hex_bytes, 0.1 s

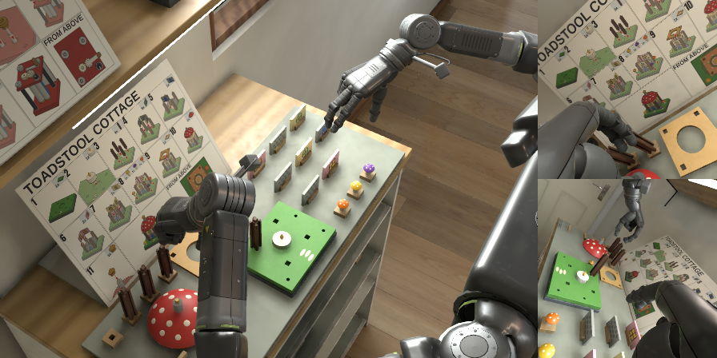R 172 978 999, -26 95 -17, -80 -31 -51, 96, tips 15 -12 123, 24 105 124, 6 106 125, -10 40 66, -21 39 60. L -149 992 710, 1 100 -1, 87 -2 -50, 30, tips 15 -24 124, 23 -69 126, 6 -69 125, -10 -40 66, -22 -39 60. Base. Camera 2014, 0 76 65, 100 0 0

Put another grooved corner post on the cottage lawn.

8008008008008008000008008008008008008008008008008008008008008008006EE76F80D81380F813AEA800800800800800800800800800800800800800800800800800800
